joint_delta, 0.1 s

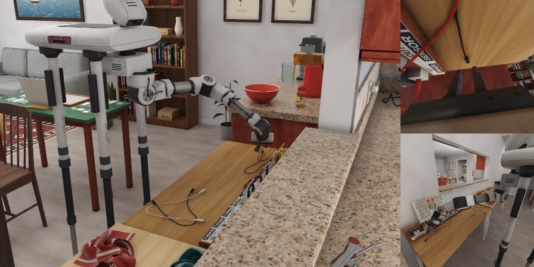R joints -65 91 121 78 -58 -84 52, 697 447 777, -17 69 -70, -97 -25 0, 24. Torso joints 639. Base. Camera 1321 -1523 1564, -43 84 -33, 89 45 -1

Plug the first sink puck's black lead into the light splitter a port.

R498486507481510515506500 B500500500
